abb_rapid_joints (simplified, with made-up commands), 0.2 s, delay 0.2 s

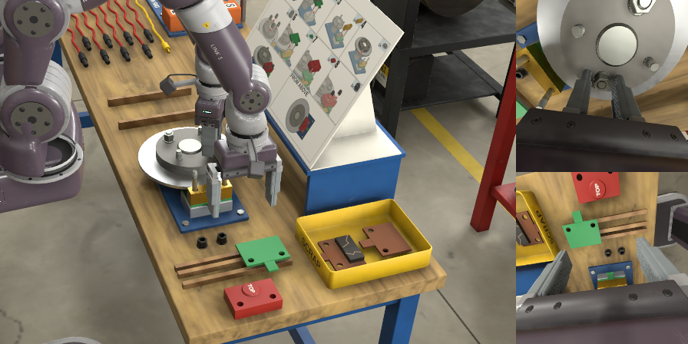R joints 16 6 45 100 0 29 -104, 374 -280 161, 0 0 -100, -100 4 0, 94. L joints -31 34 32 83 -1 31 -3, 420 -21 100, 0 1 -100, 57 82 1, 31. Torso joints 751. Base. Camera -112 -1325 1070, 35 72 -59, 91 -40 6
T_ROB_R: MoveAbsJ [16.1,6.1,45.0,99.6,0.2,29.2,-103.9], v10, fine, tool0;
T_ROB_R: g_MoveTo 93.6;
T_ROB_L: MoveAbsJ [-30.5,33.6,32.2,83.4,-0.8,30.7,-3.3], v10, fine, tool0;
T_ROB_L: g_MoveTo 31.5;
Set_torso [750.6];
Set_base [0.0,0.0,0.0];

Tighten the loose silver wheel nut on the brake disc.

T_ROB_L: MoveAbsJ [-30.6,33.6,32.4,83.3,-1.0,30.7,47.5], v10, fine, tool0;
Set_base [-0.1,0.1,0.0];
